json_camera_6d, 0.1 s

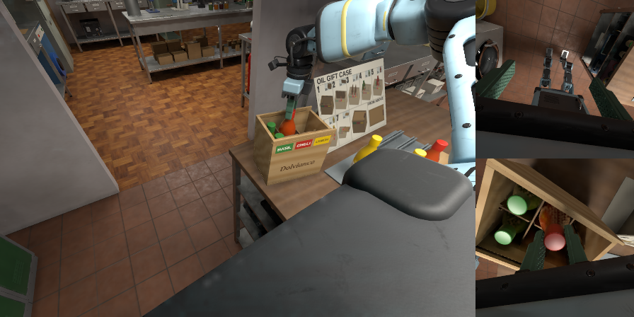R 172 -149 671, 1 72 70, 47 -62 63, 28. L -314 -84 166, 0 72 69, 84 -38 39, 110. Base. Head -33 44. Camera 1437, 0 -72 -70
{"right": {"position": [0.172, -0.149, 0.671], "rotation": [-0.881, -0.323, 0.345, 0.472, -0.619, 0.627], "gripper": 0.028}, "left": {"position": [-0.314, -0.084, 0.166], "rotation": [-0.545, -0.583, 0.603, 0.839, -0.378, 0.392], "gripper": 0.110}, "base": [0.000, 0.000, 0.000], "head": [-0.575, 0.768]}

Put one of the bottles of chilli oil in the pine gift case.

{"right": {"position": [0.172, -0.134, 0.686], "rotation": [-0.885, -0.318, 0.339, 0.465, -0.622, 0.630], "gripper": 0.000}, "left": {"position": [-0.314, -0.084, 0.165], "rotation": [-0.545, -0.583, 0.603, 0.839, -0.379, 0.392], "gripper": 0.110}, "base": [0.000, 0.000, 0.000], "head": [-0.572, 0.766]}
